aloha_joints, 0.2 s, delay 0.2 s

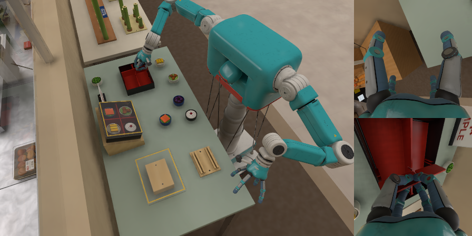R joints 21 94 -35 124 55 -57 109, 431 -464 89, 52 -11 -85, 44 -81 38, 2, tips 0 -8 122, 8 0 122, 0 8 122, -8 0 122. L joints 3 70 9 130 -128 87 -56, 414 467 154, 57 16 -81, 5 -99 -16, 126, tips 0 73 123, 73 0 123, 0 -73 123, -73 0 123. Torso joints 465. Base. Camera 805 621 1107, -29 -51 -81, -84 54 -3
[0.044, 1.224, 0.152, 2.272, -2.229, 1.522, -0.982, 1.00, 0.000, 0.073, 0.123, 0.073, 0.000, 0.123, 0.000, -0.073, 0.123, -0.073, 0.000, 0.123, 0.370, 1.636, -0.614, 2.163, 0.954, -0.987, 1.899, 0.02, 0.000, -0.008, 0.122, 0.008, 0.000, 0.122, 0.000, 0.008, 0.122, -0.008, 0.000, 0.122, 0.465, 0.000, 0.000, 0.000]

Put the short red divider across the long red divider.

[0.044, 1.224, 0.152, 2.272, -2.229, 1.522, -0.982, 1.00, 0.000, 0.073, 0.123, 0.073, 0.000, 0.123, 0.000, -0.073, 0.123, -0.073, 0.000, 0.123, 0.370, 1.614, -0.622, 2.173, 0.895, -1.014, 1.921, 0.00, 0.000, 0.015, 0.104, -0.027, 0.000, 0.089, 0.000, -0.026, 0.090, 0.026, 0.000, 0.090, 0.465, 0.000, 0.000, 0.000]
